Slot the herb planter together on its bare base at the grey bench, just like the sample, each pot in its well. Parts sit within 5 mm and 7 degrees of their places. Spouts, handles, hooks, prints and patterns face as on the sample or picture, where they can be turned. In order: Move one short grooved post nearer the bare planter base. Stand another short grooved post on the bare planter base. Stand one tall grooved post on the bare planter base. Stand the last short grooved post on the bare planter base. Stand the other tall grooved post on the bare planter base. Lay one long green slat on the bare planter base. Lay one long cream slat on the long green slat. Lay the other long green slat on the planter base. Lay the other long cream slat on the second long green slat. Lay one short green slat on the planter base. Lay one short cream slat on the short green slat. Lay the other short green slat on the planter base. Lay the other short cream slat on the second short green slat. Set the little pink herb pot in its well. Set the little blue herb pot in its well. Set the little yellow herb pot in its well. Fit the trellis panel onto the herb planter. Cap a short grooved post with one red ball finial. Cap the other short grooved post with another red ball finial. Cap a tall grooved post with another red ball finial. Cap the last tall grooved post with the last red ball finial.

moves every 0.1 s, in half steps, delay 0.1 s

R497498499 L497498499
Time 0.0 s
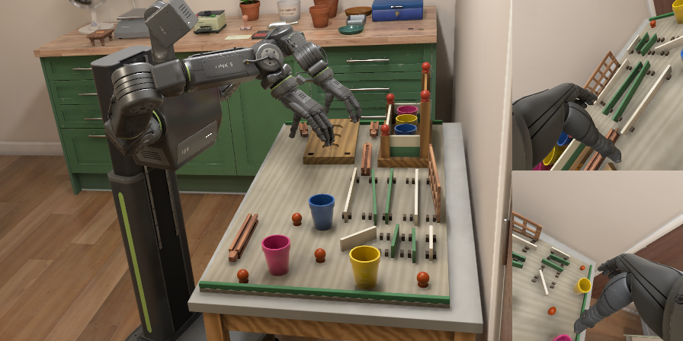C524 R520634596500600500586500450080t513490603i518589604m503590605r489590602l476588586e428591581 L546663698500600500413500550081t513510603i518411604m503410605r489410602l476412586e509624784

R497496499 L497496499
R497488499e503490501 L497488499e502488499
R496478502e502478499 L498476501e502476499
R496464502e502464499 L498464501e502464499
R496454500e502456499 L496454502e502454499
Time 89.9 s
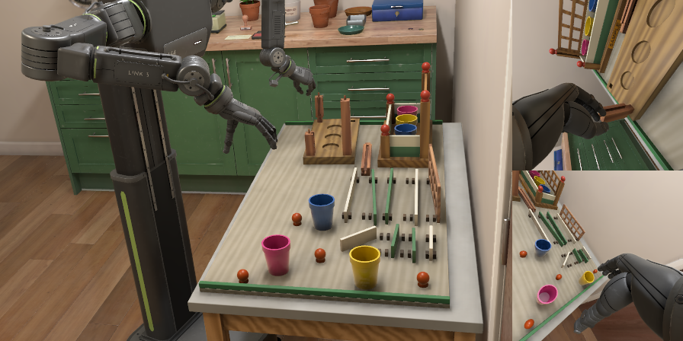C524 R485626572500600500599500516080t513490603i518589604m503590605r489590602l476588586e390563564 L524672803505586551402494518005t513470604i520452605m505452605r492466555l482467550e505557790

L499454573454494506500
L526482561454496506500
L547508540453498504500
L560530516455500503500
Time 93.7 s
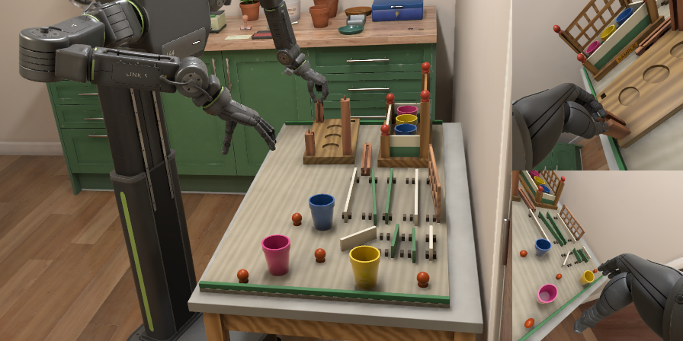C524 R484626572500600501599499516080t513490603i518589604m503590605r489590602l476588586e391563564 L538687809501600500402501519007t512472605i520452605m505453605r492466555l482467550e498576796

L503504505500500500500m500496502
L503504505501500502500
L504506505t502493498i501496501
Lt501494498
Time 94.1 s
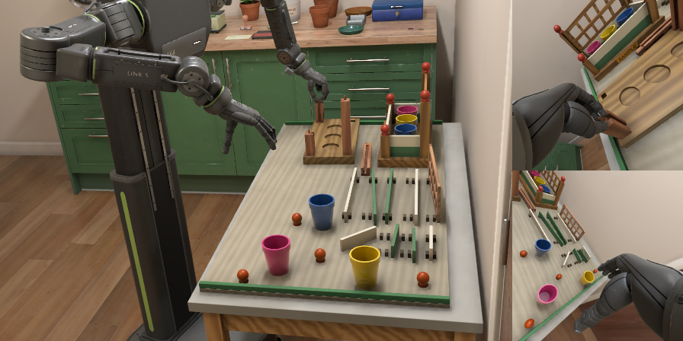C524 R485626572500600500599500516080t513490603i518589604m503590605r489590602l476588586e391563564 L538687810501600500402501519007t513470605i520451606m505450606r492466555l482467550e498576796

hold
Lm500499501
Lt499494498i500498500
Li500499500m500500501
hold
L500504500t499498499i500497500m500496500
L496494502498500501500t499505499i500492500m500489500e501490502
L493484494497500503500t498513499i500487499m500482499
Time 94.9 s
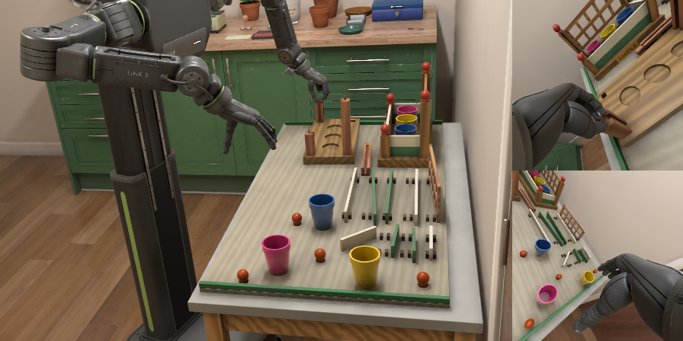C524 R485626572500600500599500516080t513490603i518589604m503590605r489590602l476588586e390563564 L538687810500600501402500519009t513470604i520448606m505449606r492466555l482467550e498575796

L488476475494504507500t499518500i500486499m500483499
L482478447492508512500i500491500m500492500
Re499500498 L477492412490514516500t501507501m500499500e478476515
L476504390487518519500
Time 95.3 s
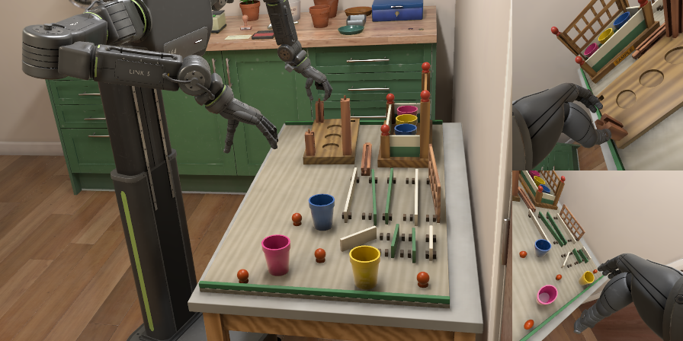C524 R485626572500600500599500516080t513490603i518589604m503590605r489590602l476588586e390563564 L536684804495600498402496522041t512487604i520434605m505431605r492466555l482467550e499569795

L474510367485524520500
L471510346484530523500
L474500349487534519500
L477490365491532513500
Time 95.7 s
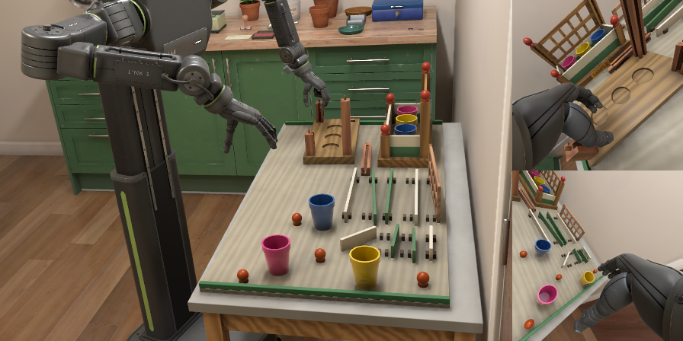C524 R485626572500600500599500516080t513490603i518589604m503590605r489590602l476588586e390563564 L532685783483598492407487535042t513488605i520433605m505433605r492466555l482467550e496569797

L481480368491534509500
L482472370493536503500
Re499500498 L485464372496538500500e495504503
Re499500498 L489456373497538495500e489510505
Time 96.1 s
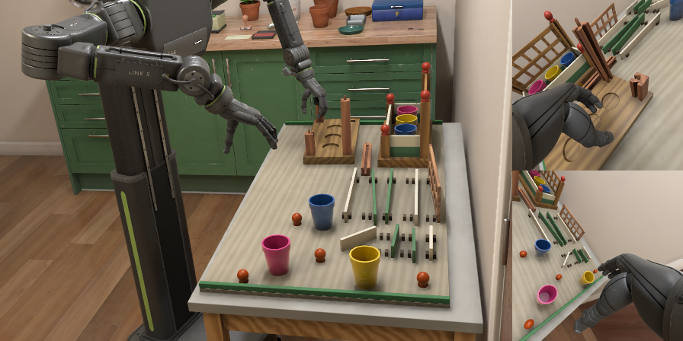C524 R485626572500600500599500516080t513490603i518589604m503590605r489590602l476588586e390563564 L529681760476597492418484555042t513488605i520433605m505433605r492466555l482467550e497568797

L494448377500538487500
L497440380501538482500
L503432388502536475500
L508432393503530472500
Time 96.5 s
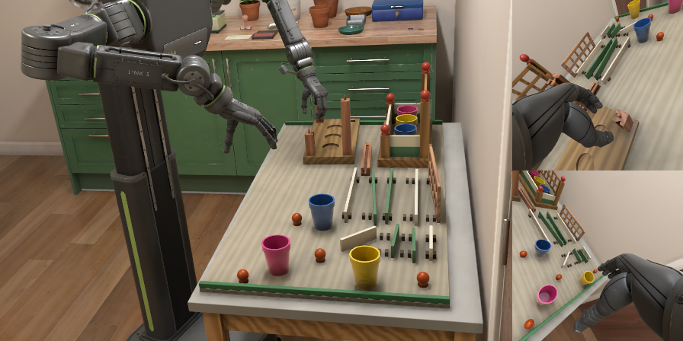C524 R485626572500600500599500516080t513490603i518589604m503590605r489590602l476588586e390563564 L528674741481598497430488570042t513488605i520433605m505433605r492466555l482467550e495570798

L512452397504516471500
L518478397507500472500
L527516397510482478500
L536544402509468482500e608558406
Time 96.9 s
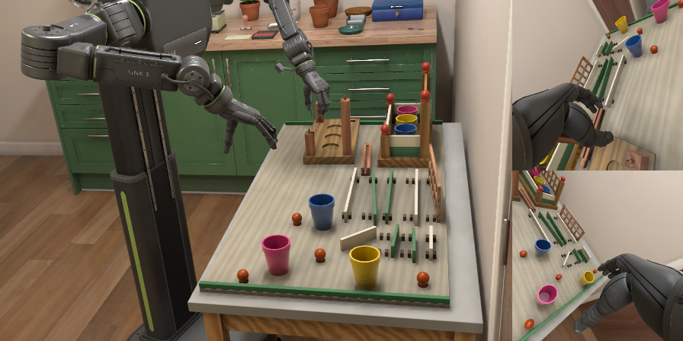C524 R485626572500600500599500516080t513490603i518589604m503590605r489590602l476588586e390563564 L531665720499600503437497578042t513488605i520433605m505433605r492466555l482467550e504575792

L547566410510460484500e607570384
L552576423511458486500
L560584444512458488500
L569586468513458490500
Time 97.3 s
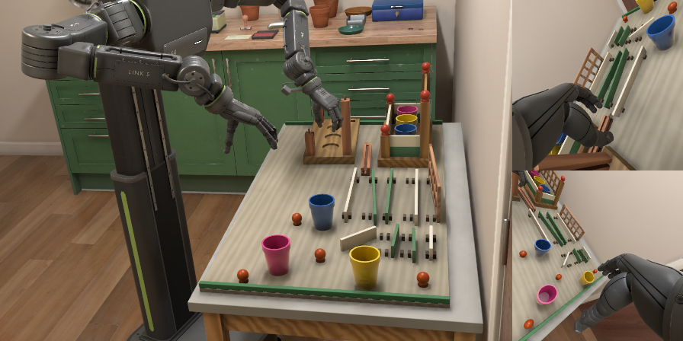C524 R485626572500600500599500516080t513490603i518589604m503590605r489590602l476588586e390563564 L539675706506599510422498563042t513488605i520433605m505433605r492466555l482467550e518584777

L578586497514458491500
L582584519516458492500
L583578541516458492500
L579570552515460495500e505540445
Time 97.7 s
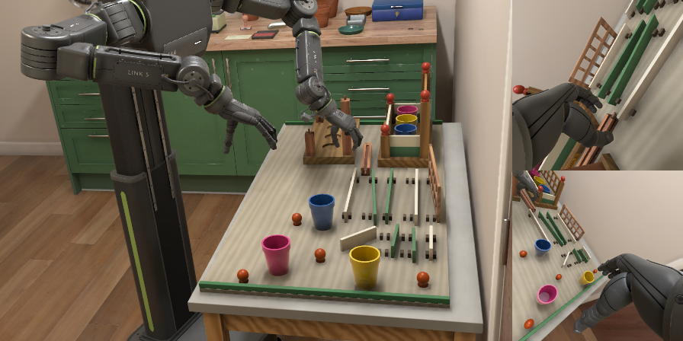C524 R485626572500600500599500516080t513490603i518589604m503590605r489590602l476588586e390563564 L554692704507597521408499538042t513488605i520433605m505433605r492466555l482467550e524598758

L565554554514466496500e502530457
L547538544510474498500e502522466
L525520530
hold
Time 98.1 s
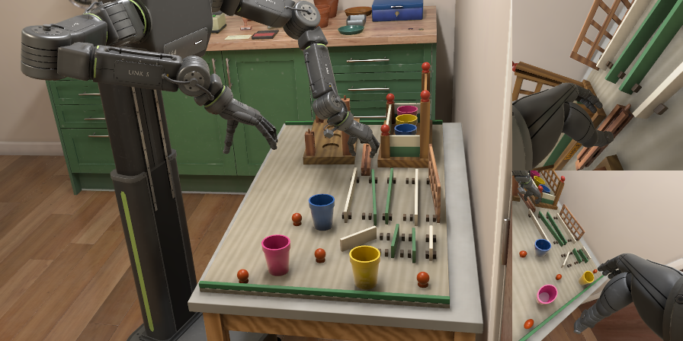C524 R485626572500600500599500516080t513490603i518589604m503590605r489590602l476588586e390563564 L565701712505595529402499520042t513488605i520433605m505433605r492466555l482467550e524602752

L501502506502498499500
hold
hold
L499514503
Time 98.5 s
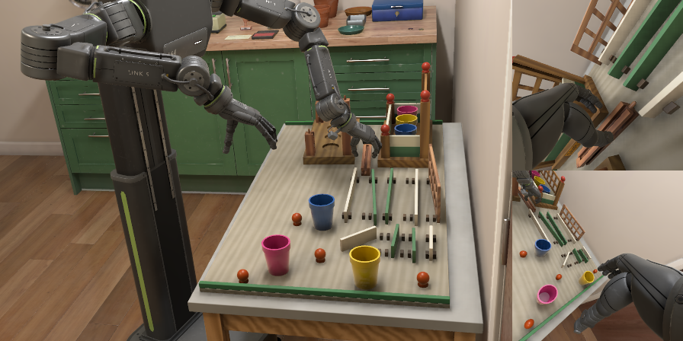C524 R485626572500600500599500516080t513490603i518589604m503590605r489590602l476588586e390563564 L566701713505595530402499518042t513488605i520433605m505433605r492466555l482467550e524602752

L501528502501500497500
L501540502
L500544500
L498538501
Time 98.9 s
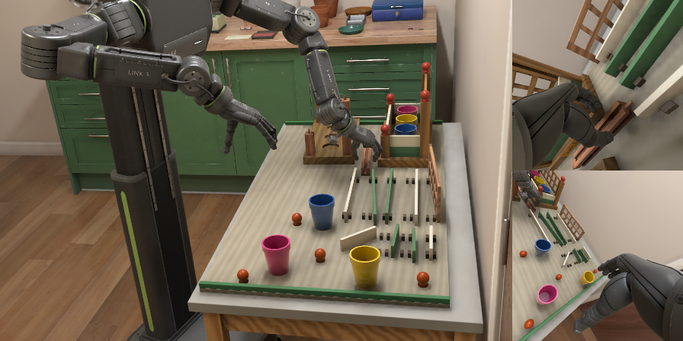C524 R485626572500600500599500516080t513490603i518589604m503590605r489590602l476588586e390563564 L566706713505595531402500518042t513488605i520433605m505433605r492466555l482467550e523605749

L498530501
L498516501
hold
hold
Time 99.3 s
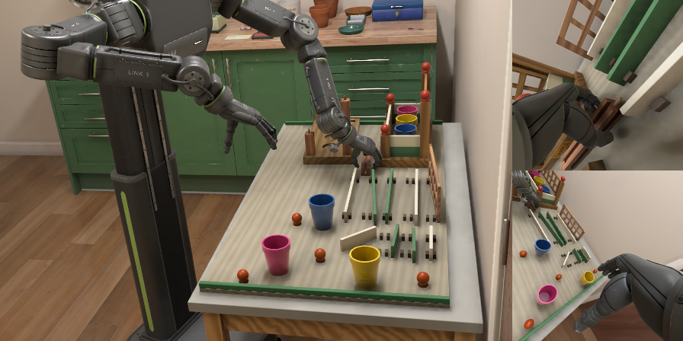C524 R485626572500600500599500516080t513490603i518589604m503590605r489590602l476588586e390563564 L566712713505595531402500518042t513488605i520433605m505433605r492466555l482467550e522610746

hold
Lt501487500i498510500m498510500
Li498507501m498508502
Li499508501m498508501
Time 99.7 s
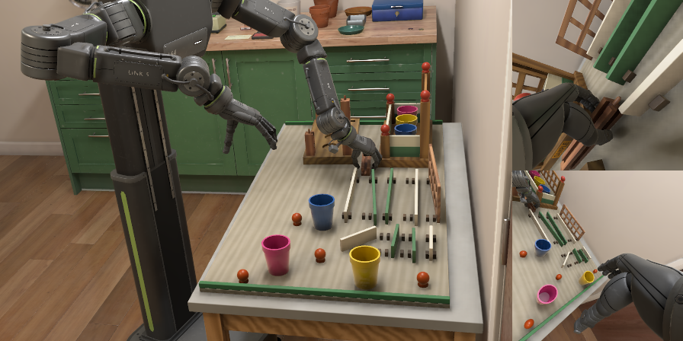C524 R485626572500600500599500516080t513490603i518589604m503590605r489590602l476588586e390563564 L566712713506595531402500518027t514479605i519440606m504440606r492466555l482467550e522610746

Li499509500m500510500
Lt501495499i499510499m500511498
Lt501492499i499512498m500512498
Lt501487497i499514496m501513496
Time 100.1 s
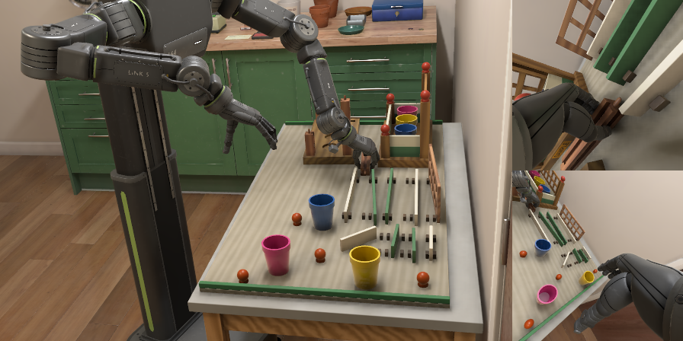C524 R485626572500600500599500516080t513490603i518589604m503590605r489590602l476588586e390563564 L566712713506595531402500518023t513480605i518445607m503445607r492466555l482467550e522610746

Lt502482495i499515495m501514494
Lt502479495
Lt502476494
hold
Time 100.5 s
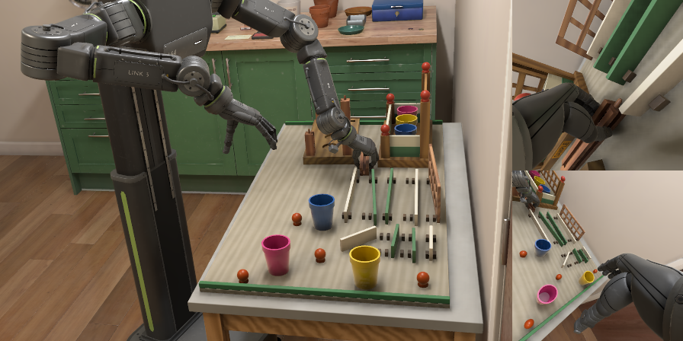C524 R485626572500600500599500516080t513490603i518589604m503590605r489590602l476588586e390563564 L566712713506595531402500518021t514481606i517447606m503447607r492466555l482467550e522610746

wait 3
L499500503
hold
hold
L499490503
L499478503
L499460503
L498448501e515464522
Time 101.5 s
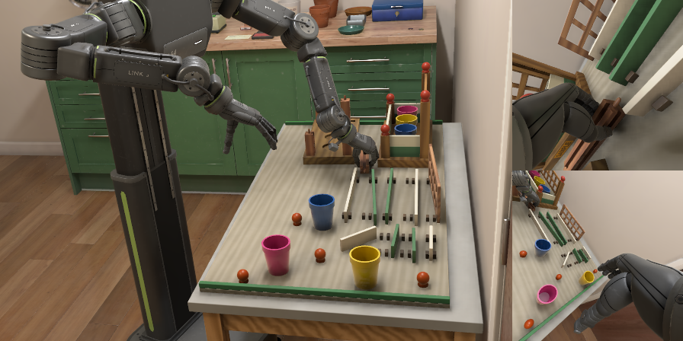C524 R485626572500600500599500516080t513490603i518589604m503590605r489590602l476588586e390563564 L566710713506595531402500518021t514481606i517447606m503447607r492466555l482467550e522609747

L498448501
L498458501
L498474501
hold
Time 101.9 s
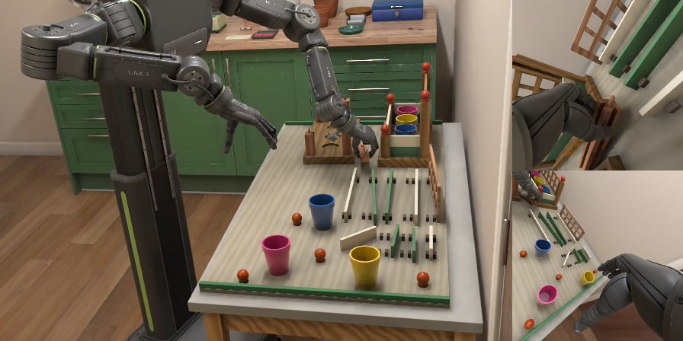C524 R485626572500600500599500516080t513490603i518589604m503590605r489590602l476588586e390563564 L566701713506595531402500518021t515480606i517447606m503448606r492466555l482467550e524603752

hold
hold
hold
Le487516510
Le473532523
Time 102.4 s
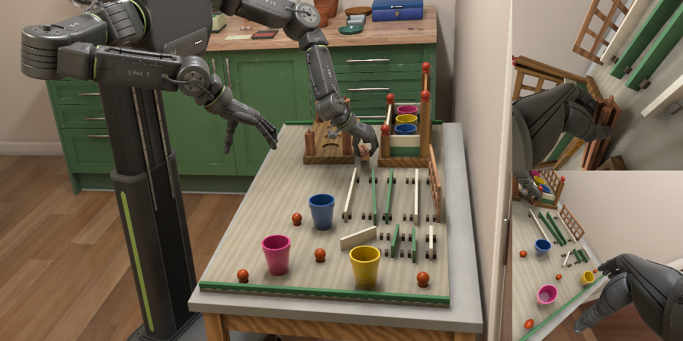C524 R485626572500600500599500516080t513490603i518589604m503590605r489590602l476588586e390563564 L566701713506595531402500518021t515480606i517447606m503448606r492466555l482467550e524602752

Le463544530
Le458548528
Le455548523
Le454548519
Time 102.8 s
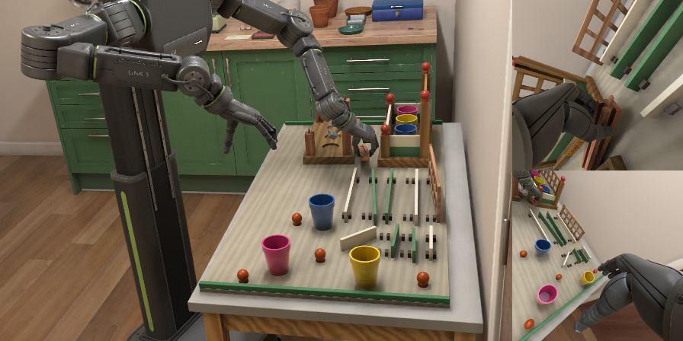C524 R485626572500600500599500516080t513490603i518589604m503590605r489590602l476588586e390563564 L566701713505595531402499518021t515480606i517447606m503448606r492466555l482467550e517610758

Le451550514
Le450552510
L500498500e446552503
Le444554497
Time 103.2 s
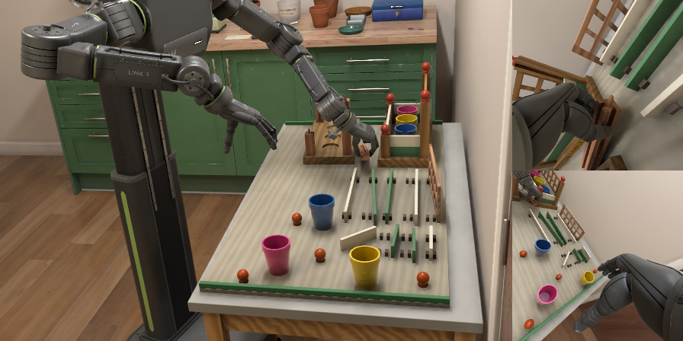C524 R485626572500600500599500516080t513490603i518589604m503590605r489590602l476588586e390563564 L566701713505595531402499518020t515480606i517447606m503448606r492466555l482467550e508619760

Le439554493
Le438556485
Le434554477
L498492501e440548475
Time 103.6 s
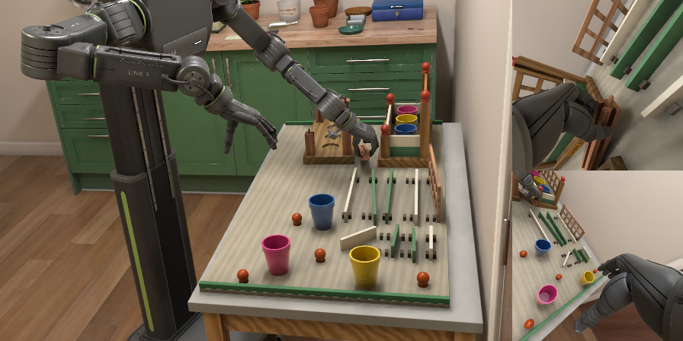C524 R485626572500600500599500516080t513490603i518589604m503590605r489590602l476588586e390563564 L566701713505595531402499518020t515480606i517447606m503448606r492466555l482467550e500627760

L500470496e463526486
L504440489498502496500
L508406485491502495500
L510382493480498496500
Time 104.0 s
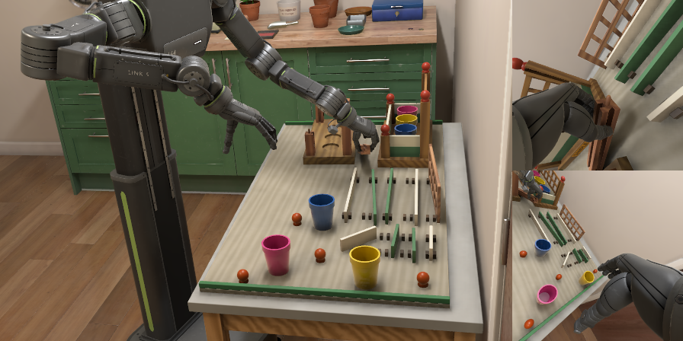C524 R485626572500600500599500516080t513490603i518589604m503590605r489590602l476588586e390563564 L567694712506595530402500519020t515480606i517447606m503448606r492466555l482467550e492632757

L512370512471494496500
L512370534463492495500
L511378561457490493500
L509388582456490492500
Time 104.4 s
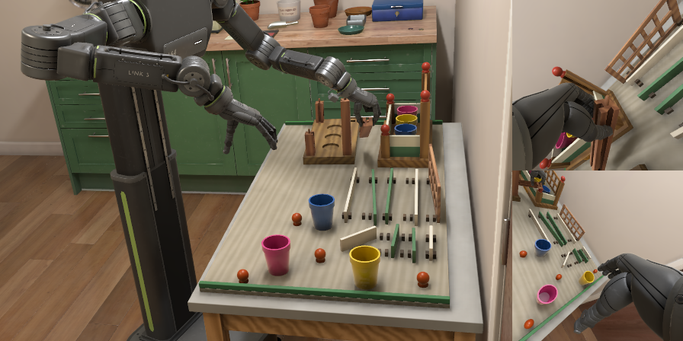C524 R485626572500600500599500516080t513490603i518589604m503590605r489590602l476588586e390563564 L569672714508599512401506515020t515480606i517447606m503448606r492466555l482467550e493627767

L509404600456488492500
L507418609459484493500
L505434615461478492500
L504448613464472493500
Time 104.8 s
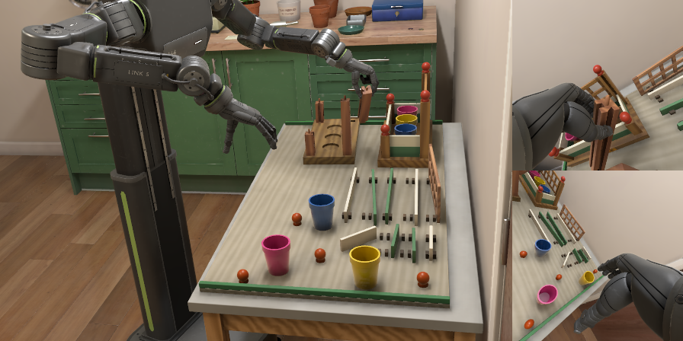C524 R485626572500600500599500516080t513490603i518589604m503590605r489590602l476588586e390563564 L571655730513598486401514504020t515480606i517447606m503448606r492466555l482467550e486615785

L502460609468468493500
L500470606470464492500e435502517
L498480600472462493500
L497486594475460494500
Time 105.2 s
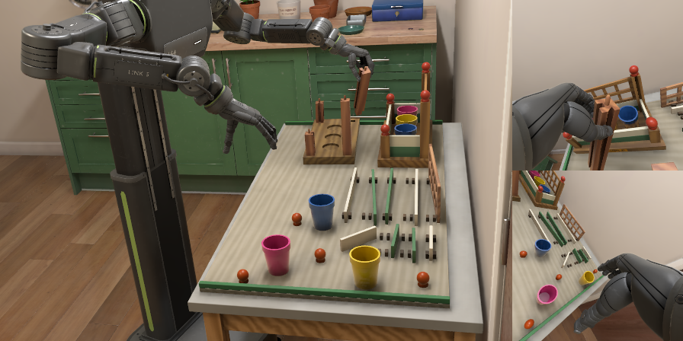C524 R485626572500600500599500516080t513490603i518589604m503590605r489590602l476588586e390563564 L572648751523592468404517478020t515480606i517447606m503448606r492466555l482467550e471611793

L496492590477458493500
L495496584479458492500
L493500580481458491500
L493502576482458491500
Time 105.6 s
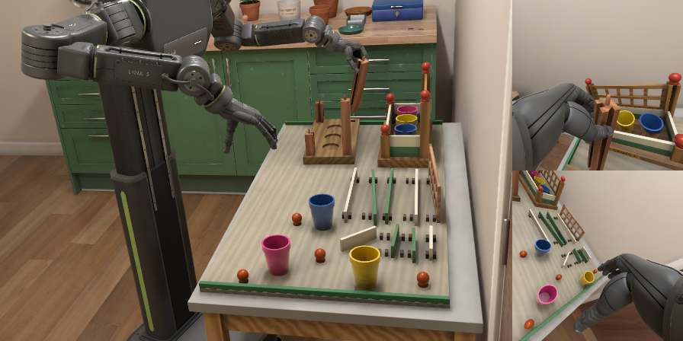C524 R485626572500600500599500516080t513490603i518589604m503590605r489590602l476588586e390563564 L572646766536586463413516453020t515480606i517447606m503448606r492466555l482467550e462617790

L492504574482456491500
L494506573482456491500
L492510572484458490500
L491514570483458488500
